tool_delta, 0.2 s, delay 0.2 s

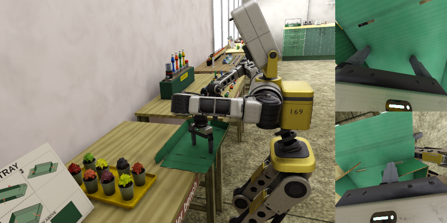R 231 612 1397, 2 100 -5, 92 -4 -38, 0. L 121 639 1170, 0 100 0, -60 0 80, 110. Base. Camera 1454, -3 35 94, 100 9 0

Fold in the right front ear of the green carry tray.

R478505499506485486500 L502499517501500499501 B500500500
